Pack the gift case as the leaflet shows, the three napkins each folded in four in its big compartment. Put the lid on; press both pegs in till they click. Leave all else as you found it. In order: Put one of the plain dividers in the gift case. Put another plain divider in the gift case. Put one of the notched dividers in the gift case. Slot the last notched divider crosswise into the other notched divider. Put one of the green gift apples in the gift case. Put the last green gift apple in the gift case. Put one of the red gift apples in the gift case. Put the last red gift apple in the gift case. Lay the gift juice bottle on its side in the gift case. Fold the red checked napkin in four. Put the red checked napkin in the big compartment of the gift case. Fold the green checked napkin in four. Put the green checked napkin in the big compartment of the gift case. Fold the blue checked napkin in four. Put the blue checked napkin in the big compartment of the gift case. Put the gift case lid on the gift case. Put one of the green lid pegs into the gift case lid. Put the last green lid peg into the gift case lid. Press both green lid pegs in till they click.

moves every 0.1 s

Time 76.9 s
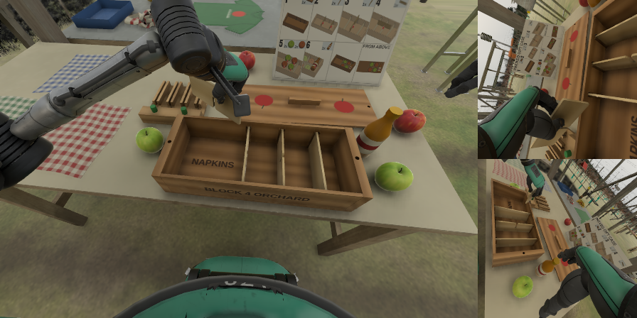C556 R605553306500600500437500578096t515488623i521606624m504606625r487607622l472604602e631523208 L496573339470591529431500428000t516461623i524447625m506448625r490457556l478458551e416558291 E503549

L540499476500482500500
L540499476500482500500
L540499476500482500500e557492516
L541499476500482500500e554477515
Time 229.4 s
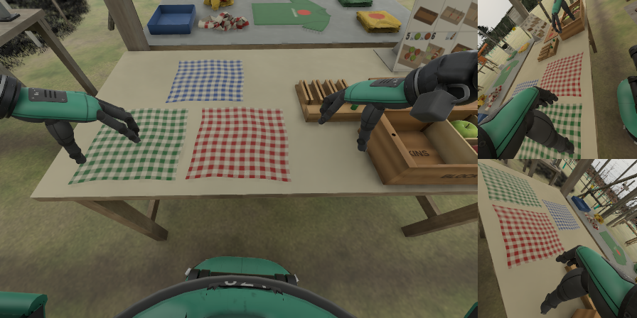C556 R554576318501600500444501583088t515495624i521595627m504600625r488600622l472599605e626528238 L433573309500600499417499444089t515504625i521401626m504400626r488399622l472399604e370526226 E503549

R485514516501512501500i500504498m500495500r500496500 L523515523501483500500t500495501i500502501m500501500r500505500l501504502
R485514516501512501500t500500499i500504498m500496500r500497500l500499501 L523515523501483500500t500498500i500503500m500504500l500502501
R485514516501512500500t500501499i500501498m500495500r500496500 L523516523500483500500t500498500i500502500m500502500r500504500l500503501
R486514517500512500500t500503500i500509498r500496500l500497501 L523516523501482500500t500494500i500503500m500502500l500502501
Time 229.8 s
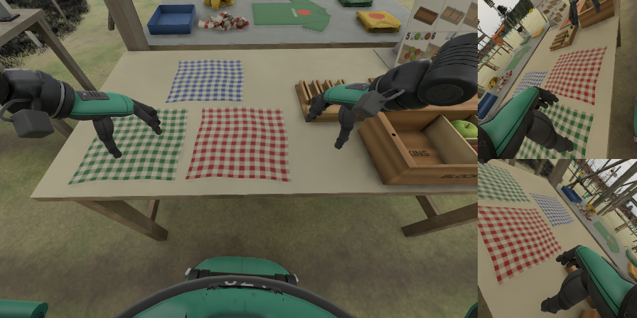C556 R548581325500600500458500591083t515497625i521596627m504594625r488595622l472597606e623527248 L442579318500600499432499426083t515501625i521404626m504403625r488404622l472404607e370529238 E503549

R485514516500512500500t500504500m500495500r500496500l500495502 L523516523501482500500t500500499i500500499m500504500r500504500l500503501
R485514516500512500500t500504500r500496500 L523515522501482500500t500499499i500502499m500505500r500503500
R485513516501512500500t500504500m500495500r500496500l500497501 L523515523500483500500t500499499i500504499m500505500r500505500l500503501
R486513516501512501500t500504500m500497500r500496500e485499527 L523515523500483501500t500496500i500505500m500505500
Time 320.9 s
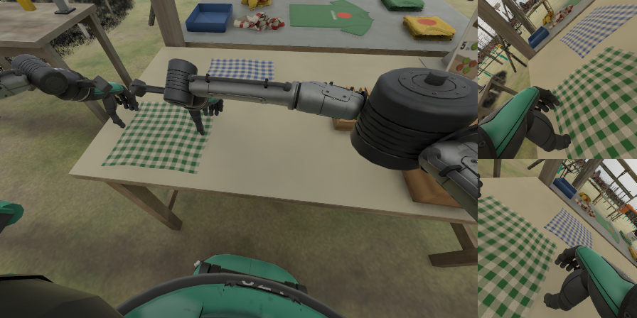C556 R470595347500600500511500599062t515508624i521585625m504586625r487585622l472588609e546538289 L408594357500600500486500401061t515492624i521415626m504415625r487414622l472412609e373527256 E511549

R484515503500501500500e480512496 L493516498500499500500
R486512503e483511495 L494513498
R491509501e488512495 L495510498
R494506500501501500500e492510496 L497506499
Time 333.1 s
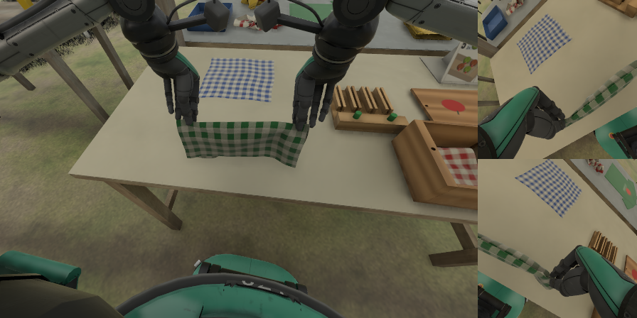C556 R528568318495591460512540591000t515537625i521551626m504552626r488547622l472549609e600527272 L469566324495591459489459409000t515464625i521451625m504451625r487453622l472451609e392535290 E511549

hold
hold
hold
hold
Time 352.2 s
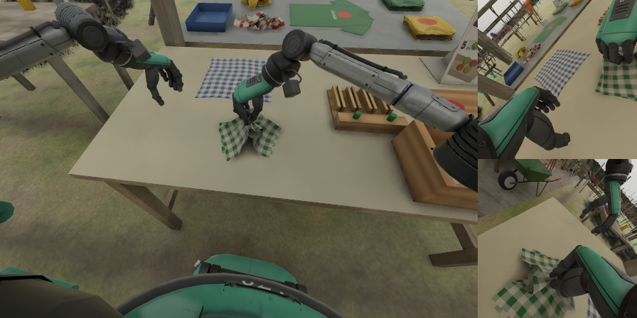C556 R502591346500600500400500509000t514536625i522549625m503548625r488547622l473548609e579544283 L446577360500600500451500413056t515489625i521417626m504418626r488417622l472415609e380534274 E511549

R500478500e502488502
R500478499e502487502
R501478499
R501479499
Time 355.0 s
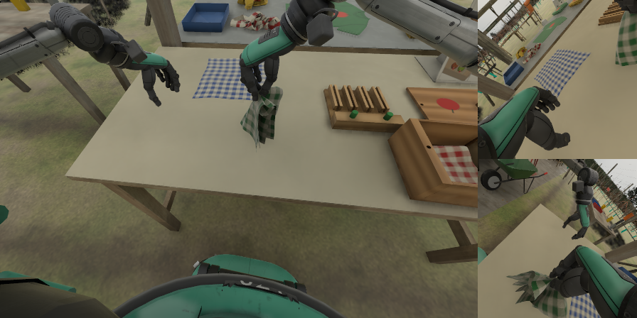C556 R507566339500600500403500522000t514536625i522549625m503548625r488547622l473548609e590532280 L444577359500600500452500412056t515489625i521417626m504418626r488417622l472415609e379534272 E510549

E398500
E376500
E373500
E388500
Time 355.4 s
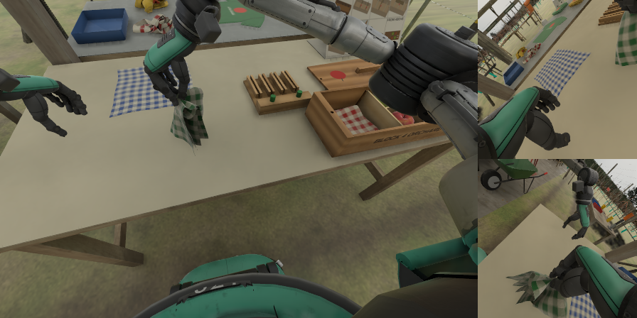C556 R464570334500600500401500484000t514536625i522549625m503548625r488547622l473548609e563537310 L398582329500600500489500401056t515489625i521417626m504418626r488417622l472415609e370539224 E484549

E421500
R500500500500500501500
hold
hold
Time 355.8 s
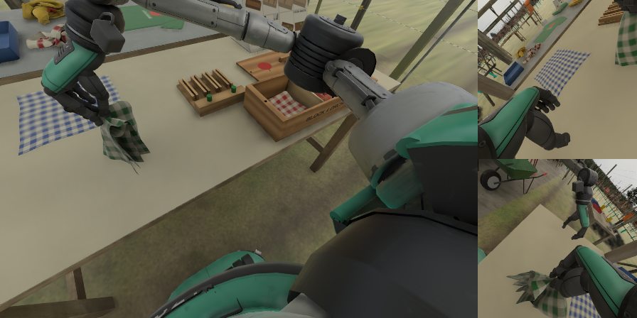C555 R434565320500600500412500453000t514536625i522549625m503548625r488547622l473548609e536532330 L374576293500600500522500402056t515489625i521417626m504418626r488417622l472415609e382534185 E469549

hold
hold
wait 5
R501499500
R504499500500502500500
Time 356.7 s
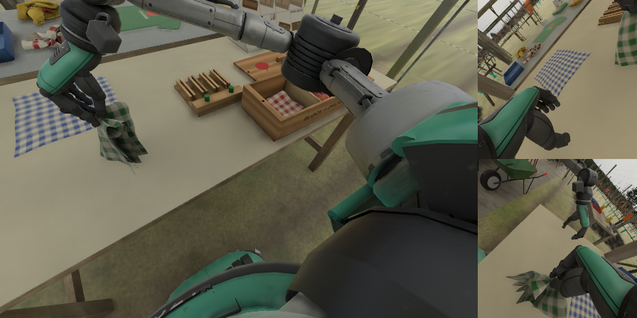C555 R430569318500600500412500452000t514536625i522549625m503548625r488547622l473548609e531536329 L369580291500600500523500403056t515489625i521417626m504418626r488417622l472415609e378537183 E469549

R509499500500504499500
R518499501499506499500
R526498502499508498500
R533498503499511498500
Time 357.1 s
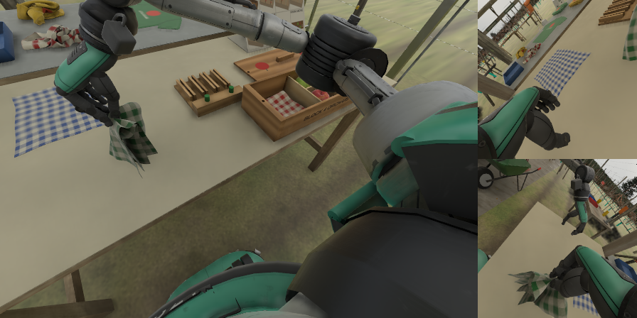C555 R441565319502600499408501460000t514536625i522549625m503548625r488547622l473548609e542532332 L373576292500600500523500403056t515489625i521417626m504418626r488417622l472415609e383534184 E469549

R537498503499513498500
R539498503498513498500
R540498503498513498500e542495496
R540498503498513497500e541493494
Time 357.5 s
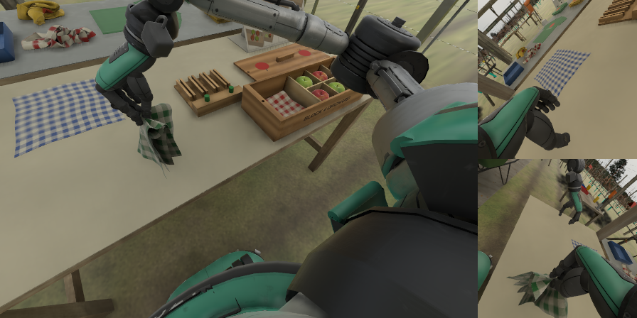C555 R453568319503600497402503478000t514536625i522549625m503548625r488547622l473548609e554535330 L369580291500600500523500403056t515489625i521417626m504418626r488417622l472415609e378537183 E469549

R540498503498513497500
R539498503498513497500
R539498503498514498500
R539498503498514498500
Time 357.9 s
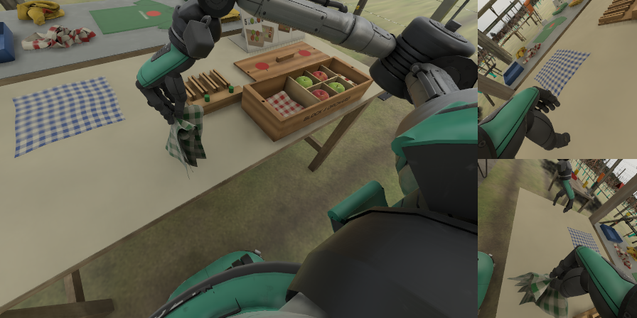C555 R469567320505600493400505497000t514536625i522549625m503548625r488547622l473548609e570533325 L369580291500600500523500403056t515489625i521417626m504418626r488417622l472415609e378537183 E469549

R540498503498513497500
R540498503498513497500
R540498503498513497500
R540499503498513497500
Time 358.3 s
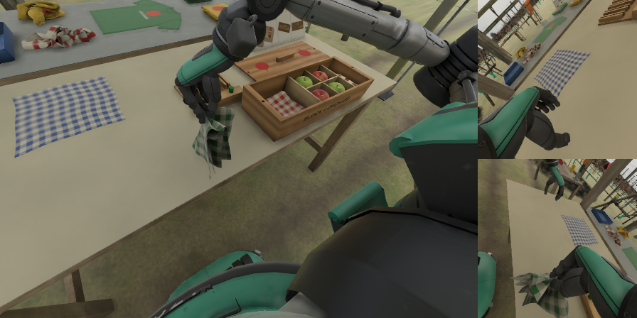C555 R485566321507599490402509515000t514536625i522549625m503549625r488547622l473548609e586532317 L369580291500600500523500403056t515489625i521417626m504418626r488417622l472415609e378537183 E469549

R539499503498514496500
R539500503498514495500
R539501502497514494500
R540501502497514494500
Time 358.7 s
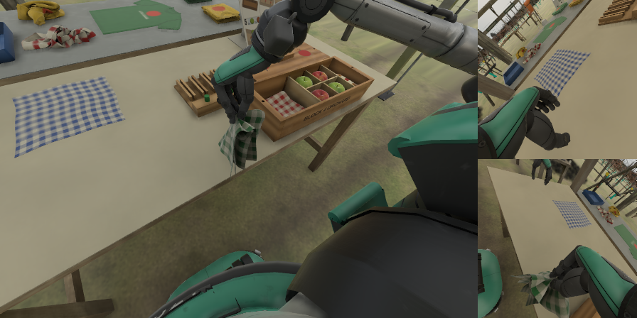C555 R501567322511598485407516534000t514536625i522549625m503549625r488547622l473548609e598530306 L369580291500600500523500403056t515489625i521417626m504418626r488417622l472415609e378537183 E469549

R540501502498514494500
R540501502498514494500
R539501502498514494500
R539501503498514495500e517498469
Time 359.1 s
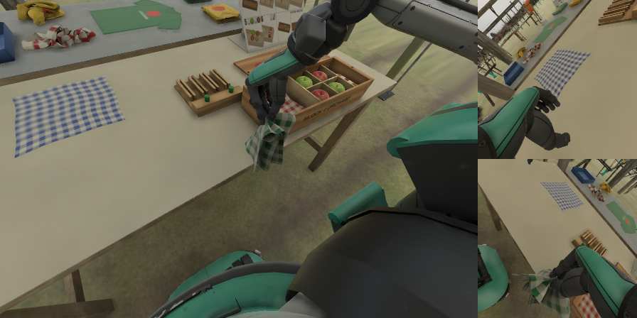C555 R517567323515597480417524551000t514536625i522549625m503549625r488547622l473548609e607527294 L369580291500600500523500403056t515489625i521417626m504418626r488417622l472415609e378537183 E469549

R539501503498514495500e515500469
R538502505498513495500
R536502508499512495500
R534503512500510496500 L500500500
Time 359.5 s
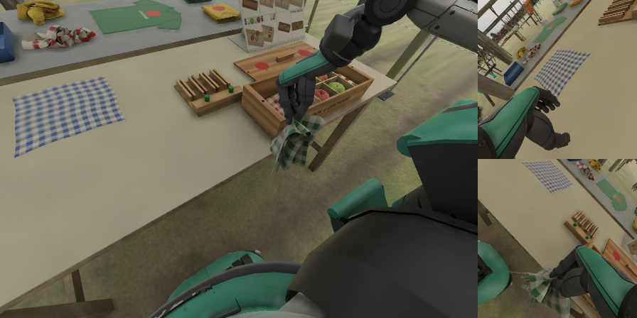C555 R532568325517595475429529564000t514536625i522549625m503549625r488547622l473548609e613527282 L369580291500600500523500403056t515489625i521417626m504418626r488417622l472415609e378537183 E469549

R532503515501509497500
R530503517501508497500
R529503518501508497500
R529503518501508498500e503501488
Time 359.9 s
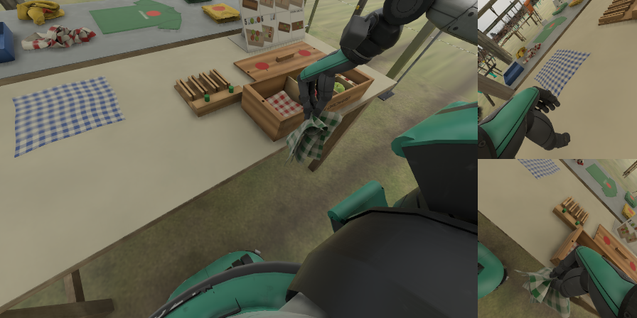C555 R544569332517595474438531572000t514537625i522549625m503549625r488547622l473548609e615526274 L369580291500600500523500403056t515489625i521417626m504418626r488417622l472415609e378537183 E469549

R530503518502508498500
R530503518502508498500
R528503518502508497500
R525504518502507498500i498491496
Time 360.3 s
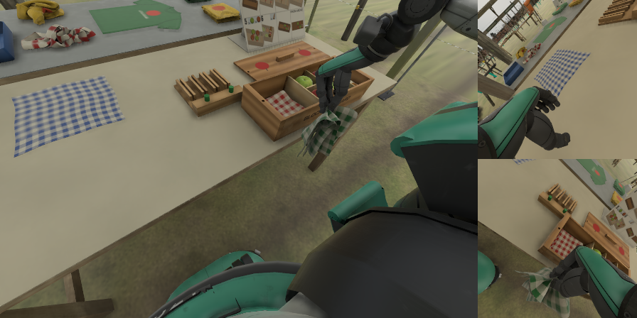C555 R555570339517595474448531579000t514537625i522549625m503549625r488547622l473548609e616525270 L369580291500600500523500403056t515489625i521417626m504418626r488417622l472415609e378537183 E469549

R520505517502505499500
R514506517502504499500
R509507516502503500500
R505508516502502500500
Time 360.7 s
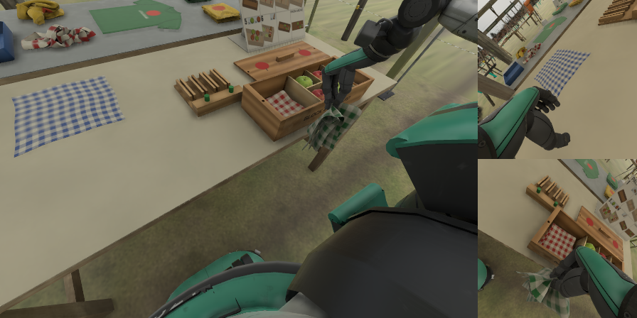C555 R561573346516596476452529583000t513536625i521549625m503549625r488547622l473548609e616525270 L369580291500600500523500403056t515489625i521417626m504418626r488417622l472415609e378537183 E469549

R503508516503502501500
R500507516
R498506515502501501500
R495505515502501501500
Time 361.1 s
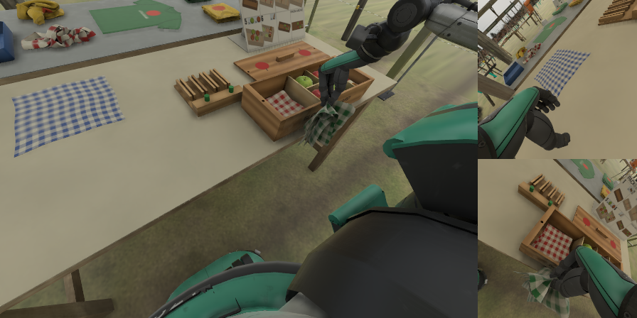C555 R561576352514596478453526584000t513536625i521549625m503549625r488547622l473548609e615525274 L369580291500600500523500403056t515489625i521417626m504418626r488417622l472415609e378537183 E469549

R494503515503501501500
R491502515502500501500
R490502515502500501500
R490502515502500501500
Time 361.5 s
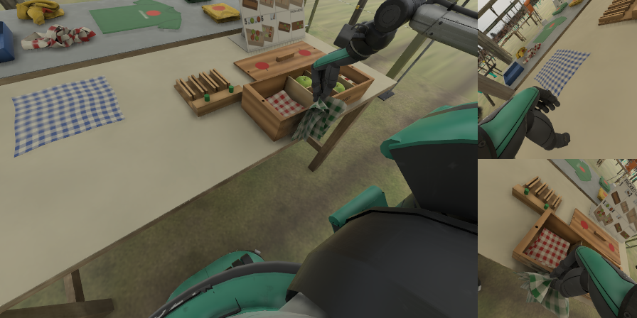C555 R557577358513597481453523585000t513536625i521549625m503549625r488547622l473548609e613525280 L369580291500600500523500403056t515489625i521417626m504418626r488417622l472415609e378537183 E469549

R490502515502500501500
R490502515
R490502515502500501500
R491503514502500501500
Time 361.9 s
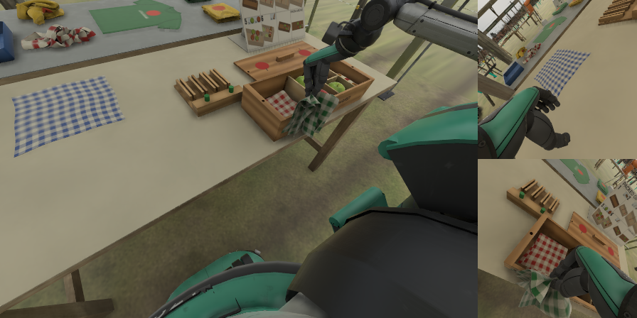C555 R553578364512598483453521586000t513536625i521549625m503549625r488547622l473548609e611526285 L369580291500600500523500403056t515489625i521417626m504418626r488417622l472415609e378537183 E469549

R491504513502500501500
R492504513502500501500
R491504513502500501500
R492504513502500501500
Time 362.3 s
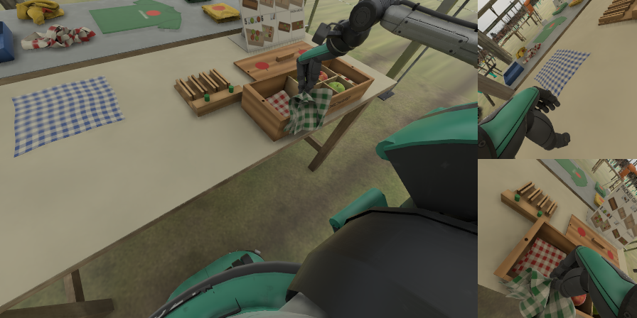C555 R550580370510598485452518586000t513536625i521549625m503549625r488547622l473548609e609527290 L369580291500600500523500403056t515489625i521417626m504418626r488417622l472415609e378537183 E469549

R492505512502500501500
R492505512502500501500
R491505512502500502500
R492504511502500501500
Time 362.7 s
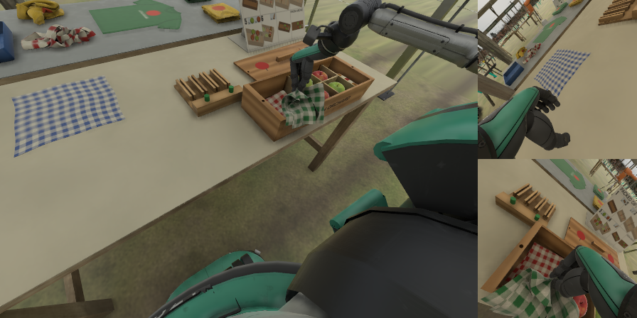C555 R546582375509599487452515586000t513536625i521549625m503549625r488547622l473548609e607528294 L369580291500600500523500403056t515489625i521417626m504418626r488417622l472415609e378537183 E469549

R494503509502500501500
R496502507
R497501504
R499501502
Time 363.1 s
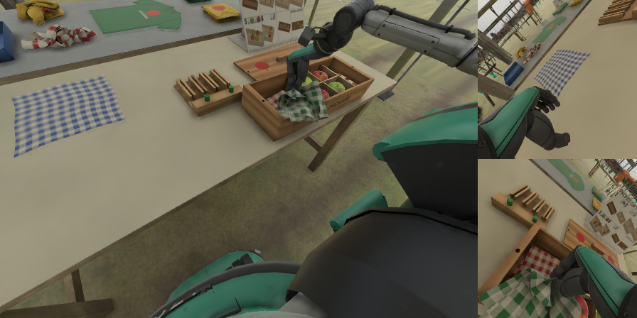C555 R545583377508599488452514586000t513536625i521549625m503549625r488547622l473548609e606529297 L369580291500600500523500403056t515489625i521417626m504418626r488417622l472415609e378537183 E469549

hold
hold
hold
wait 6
R500497499
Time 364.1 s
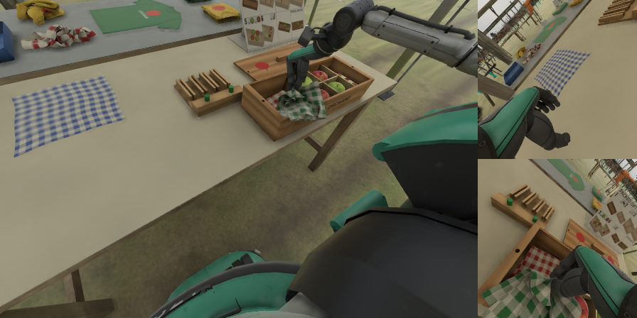C555 R545583377508599489452514586000t513536625i521549625m503549625r488547622l473548609e606529297 L369580291500600500523500403056t515489625i521417626m504418626r488417622l472415609e378537183 E469549

R501493498501500501500
R502487496502499502500
R503483494503498502500
R504478492503498502500
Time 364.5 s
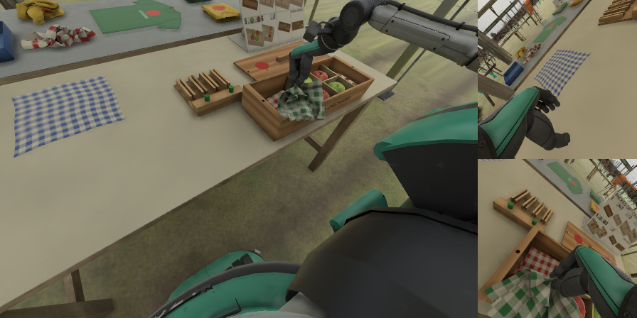C555 R545579376506599491450511586000t513536625i521549625m503549625r488547622l473548609e607528294 L369580291500600500523500403056t515489625i521417626m504418626r488417622l472415609e378537183 E469549

R505476491504498503500
R505474491504497503500e508501486
R504474491504497503500
R502473492503496503500
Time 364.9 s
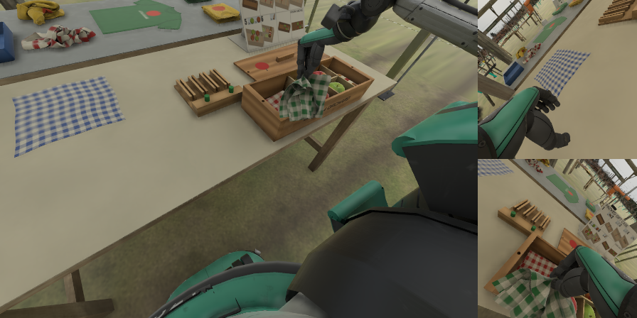C555 R547569373503600497447504585000t513536625i521549625m503549625r488547622l473548609e610528288 L369580291500600500523500403056t515489625i521417626m504418626r488417622l472415609e378537183 E469549

R500475494503495503500
R494475496502493502500
R489475498501491501500
R484475500500489500500
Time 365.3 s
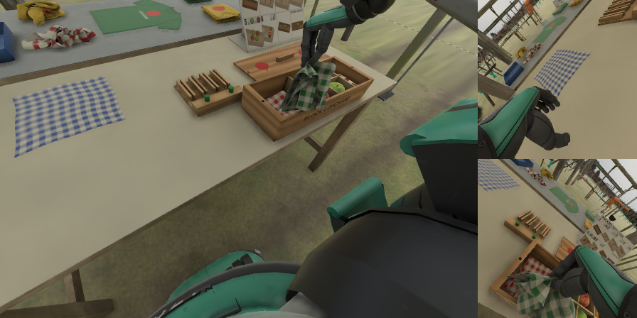C555 R545559371500600500440500580000t513536625i521549625m503549625r488547622l473548609e610528288 L369580291500600500523500403056t515489625i521417626m504418626r488417622l472415609e378537184 E469549

R481476502500487500500
R478479500500486500500
R476483498500486499500
R472488494499485498500
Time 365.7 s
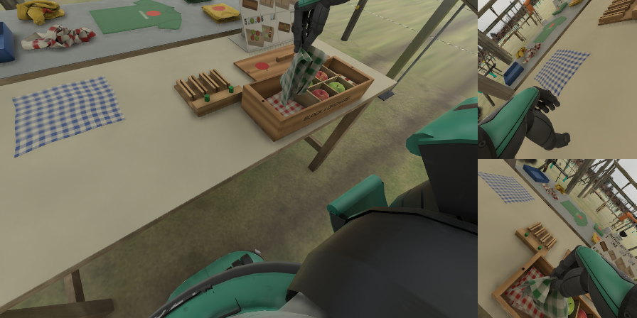C555 R537551371500600500426500567000t513537625i521549625m503549625r488547622l473548609e606528295 L369580291500600500523500403056t515489625i521417626m504418626r488417622l472415609e378537183 E469549

R468493492499484498500
R464497489499483498500
R463500487499482497500
R462500485499481497500
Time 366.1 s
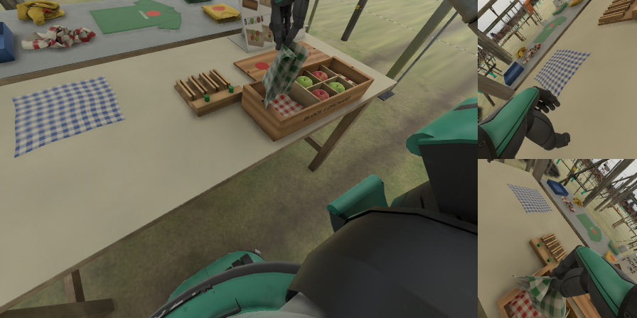C555 R523549367504600499412504548000t513537625i521549625m503548625r488547622l473548609e600528304 L369580291500600500523500403056t515489625i521417626m504418626r488417622l472415609e378537183 E469549

R462500485499482497500
R462500486499482497500
R462501486499482497500
R463501486499482497500e473497522
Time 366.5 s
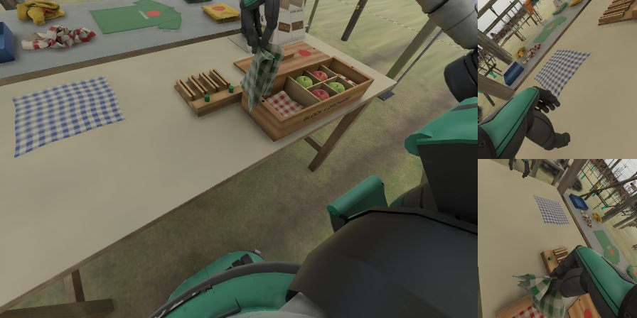C555 R508549362509600499403509524000t513537625i521549625m503548625r488547622l473548609e591528313 L369580291500600500523500403056t515489625i521417626m504418626r488417622l472415609e378537183 E469549

R462501486499482497500e473497520
R463502486499482497500e470497520
R463504485499482497500e470499518
R466508485500483496500
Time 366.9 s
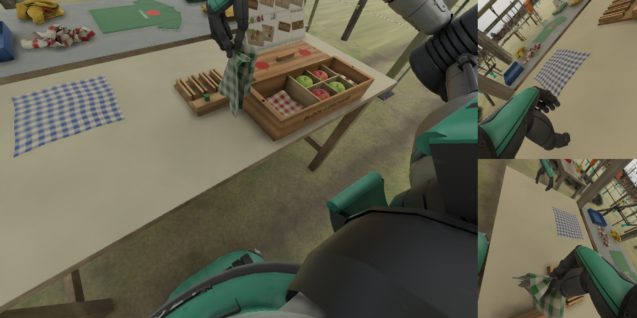C555 R493550356513599501401513499000t513537625i521549625m503548625r488547622l473548609e579527321 L369580291500600500523500403056t515489625i521417626m504418626r488417622l472415609e378537183 E469549

R467511485501484496500
R468514485501485496500
R469516485502485496500
R470517485502486495500
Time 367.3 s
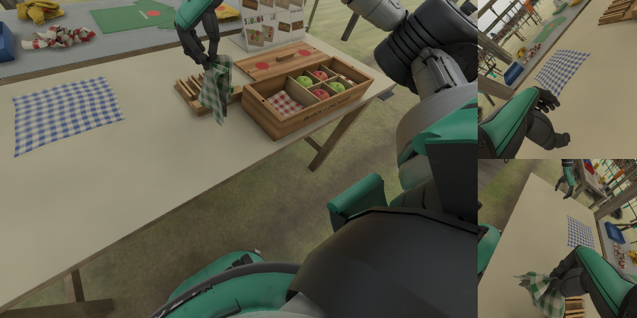C555 R481556351518598505404519478000t513537625i521549625m503548625r488547622l473548609e567528327 L369580291500600500523500403056t515489625i521417626m504418626r488417622l472415609e378537183 E469549

R470517485502486495500
R469517484502485495500
R470517485502485496500e468500506
R471517485502486496500
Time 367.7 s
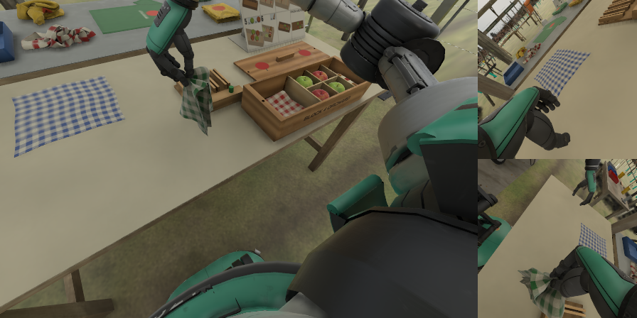C555 R469563345523596512413526459000t513537625i521549625m503548625r488547622l473548609e554529330 L369580291500600500523500403056t515489625i521417626m504418626r488417622l472415609e378537183 E469549

R474516487502488496500
R478517488502490496500
R482517490502493497500
R486517493502496497500
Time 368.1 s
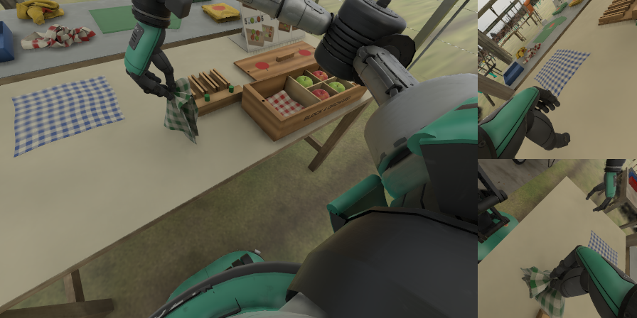C555 R460569340527595518421532448000t513537625i521549625m503548625r488547622l473548609e544530330 L369580291500600500523500403056t515489625i521417626m504418626r488417622l472415609e378537183 E469549

R489516494502498497500
R490515494502499498500
R490514494502499498500
R490513494501499498500
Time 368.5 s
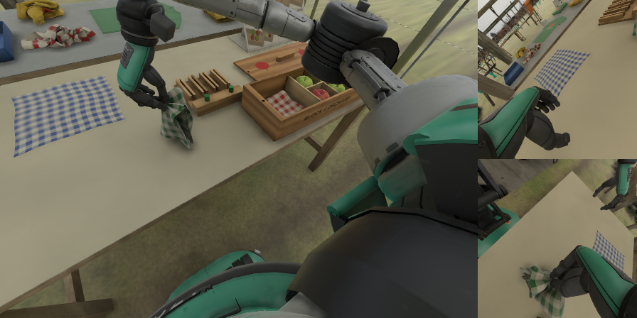C555 R455576338530593521423536447000t513537625i521549625m503548625r488547622l473548609e538532330 L369580291500600500523500403056t515489625i521417626m504418626r488417622l472415609e378537183 E469549

R490511493501499498500
R490510493
R490509493
R491508493501500499500
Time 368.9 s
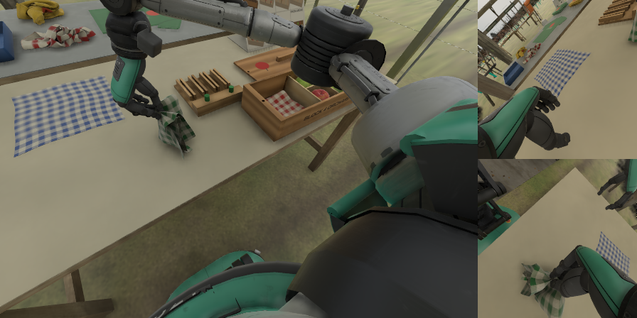C555 R451580336531592522425538447000t513537625i521549625m503548625r488547622l473548609e534533330 L369580291500600500523500403056t515489625i521417626m504418626r488417622l472415609e378537183 E469549

R491508493
R490508493
R490509493e490500498
R490509492501500499500
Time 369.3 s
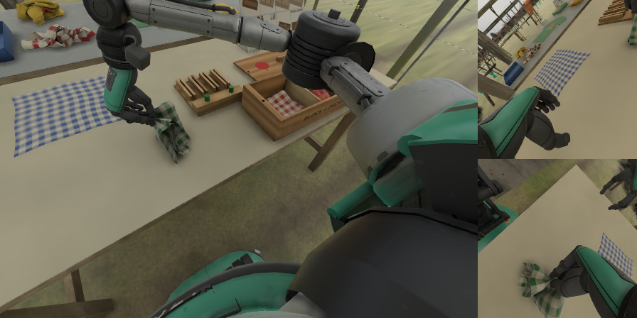C555 R447583333532592523425540447000t513537625i521549625m503548625r488547622l473548609e530534329 L369580291500600500523500403056t515489625i521417626m504418626r488417622l472415609e378537183 E469549

R491509493
R491510493
R491509494
R491509493
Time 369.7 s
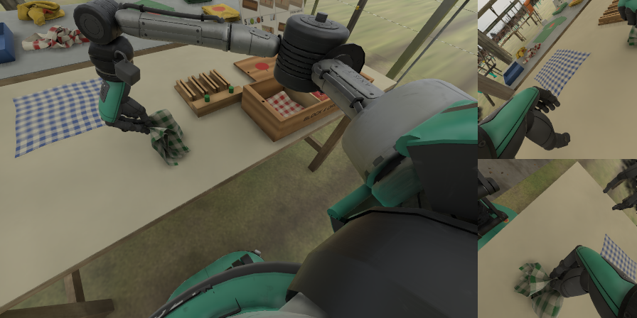C555 R448586331533591524426541447000t513537625i521549625m503548625r488547622l473548609e530533329 L373578291500600500524500403056t515489625i521417626m504418626r488417622l472415609e384535183 E469549

R491509493
R491509493
R491509493
R491509493
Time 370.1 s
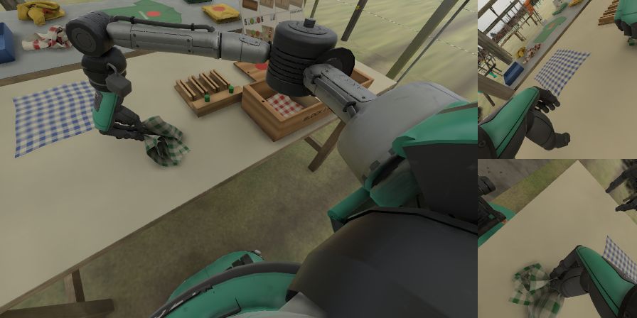C555 R444589328533591524426541447000t513537625i521549625m503548625r488547622l473548609e527535328 L373578291500600500524500403056t515489625i521417626m504418626r488417622l472415609e384535183 E469549

R491510493
R491509493
R491509493
R491509493
